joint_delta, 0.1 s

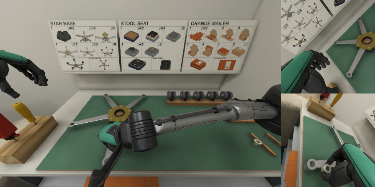R joints 105 28 -94 129 57 -60 53, 367 100 82, 7 4 -100, 53 84 7, 5, tips 15 32 124, 16 58 125, 6 45 63, -10 43 56, -22 42 51. L joints 135 88 -88 112 96 -86 15, 461 365 283, -1 0 -100, -98 20 1, 62, tips 15 -8 124, 21 -85 126, 4 -85 125, -12 -86 122, -27 -88 109. Torso joints 171. Base. Head 0 20. Camera 193 1 434, 84 0 -54, 0 -100 0

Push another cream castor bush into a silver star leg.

R482455493488468497521495t501511497i502490497m500499500r500499500l501499500 L499500499500499502501499t499501500i500500500m500500500r500500500l500501500 B500500500
